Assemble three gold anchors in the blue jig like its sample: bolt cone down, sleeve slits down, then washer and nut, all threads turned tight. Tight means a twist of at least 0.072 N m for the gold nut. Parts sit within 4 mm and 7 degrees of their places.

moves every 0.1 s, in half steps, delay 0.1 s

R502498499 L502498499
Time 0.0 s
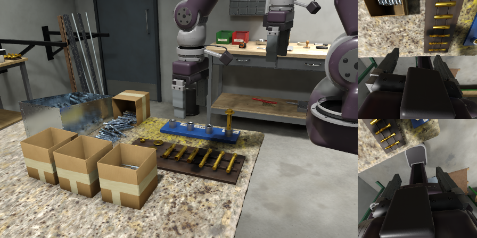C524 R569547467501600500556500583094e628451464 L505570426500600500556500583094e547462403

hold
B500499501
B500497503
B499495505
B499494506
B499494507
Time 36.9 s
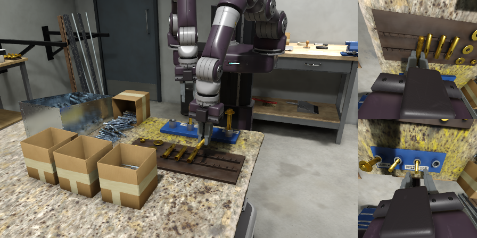C524 R506594509504600499401504512032e503471535 L514606456494600501412494547010e545500492

R452460489490516459500 L463420569504564537500
R447454485486518454500 L460442574500568543500
R444450483485518452500 L461462576496568545500
R447450485488518453500 L462478578491568549500
R452454487490516459500 L461488576488566550500
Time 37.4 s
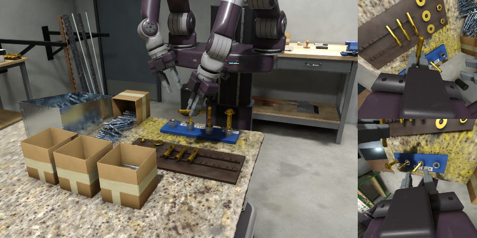C524 R492582505542589485414545525032e483468544 L504590475463592514461471588010e551483500

R466468490492510469500 L462492573482562552500
R481482495494506481500 L465492574476558555500e497512499
R493490498 L468490571474552553500e495514498
R501496502501500497500 L471490563473544547500e490520496
L482494546480532536500
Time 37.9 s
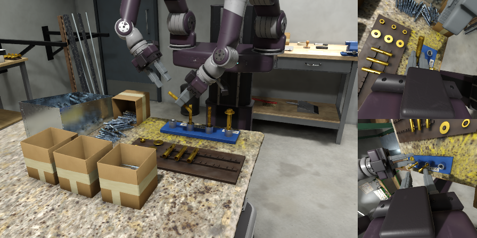C524 R485575503558578477428563528032e472470547 L494589494434571526524487596010e551484502

R503500501500500500500 L488496530485520523500
R503500501 L494496513494508511500
hold
L503498503
hold
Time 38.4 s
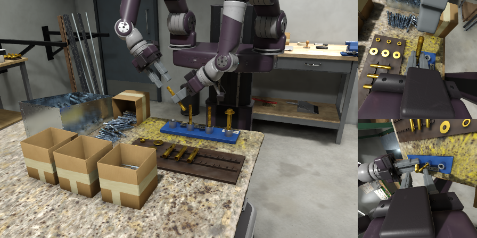C524 R485576503559578477428563529032e471470546 L492588499428563528536500593010e550487502

hold
R506504500
R514512497
R520522492
R524528490
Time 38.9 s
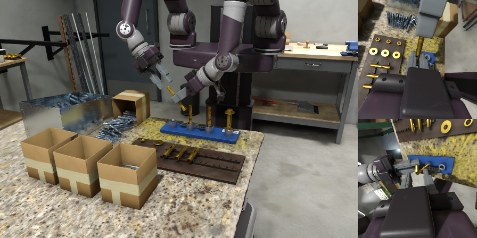C524 R486578502559578477428563528032e472471545 L492588500428563528536500593010e550487502

R521524494
R516516496500500500468
R509506501
hold
hold
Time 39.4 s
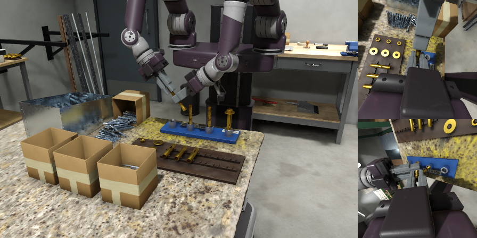C524 R490583500559578477428563529010e472475541 L492588499428563528537500593010e550487502

L501498502500500500522
hold
hold
L503500501
L504498500
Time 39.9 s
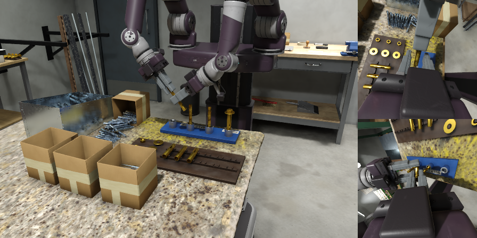C524 R490583500559578477428563529010e472475541 L492588499428563528537500593032e550487502

L514488497
L525478492500500500503
R503500507501500508500 L536468483501494497500
R504502516505502517500 L539464474503486492500
R505502528512502530500 L519474467508474482500
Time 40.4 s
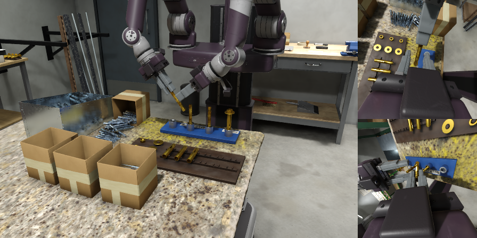C524 R490583501555580478425560529010e473474542 L498583496428564526533499594035e554483502

R503504540519500542500 L498490462511460474500
R500504549522500549500 L483500457513448467500
R497504553521500554500 L479506452515440462500
R497510542519500548500 L479512452516440464500
R498516529515500537500 L482518455514442464500
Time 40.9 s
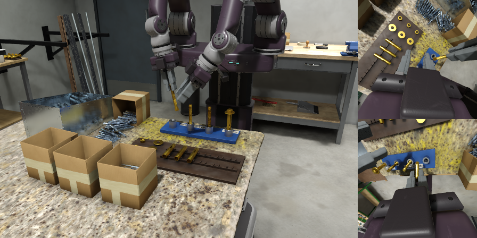C524 R490585513516598494408518536010e487465546 L495582484442581506487483598035e553476508

R499524520510500524500 L483532457513446467500
R502530510503500514500 L484546459512450470500
R502532506 L483556464512452470500
R501524504501500502500 L482566466512450470500
R499514503 L484576465512448470500
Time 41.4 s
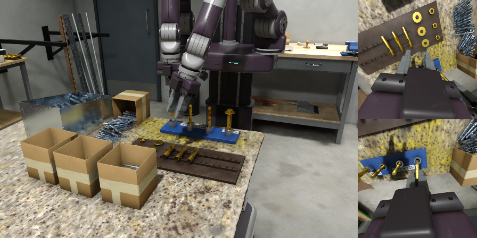C524 R490592516501600500407501537010e493467540 L491594473469595497438483577035e542483506

R501508504 L487574467511448468500
L489562466511448468500
L492540473507458474500
L496518484504472483500
L499504492501484491500
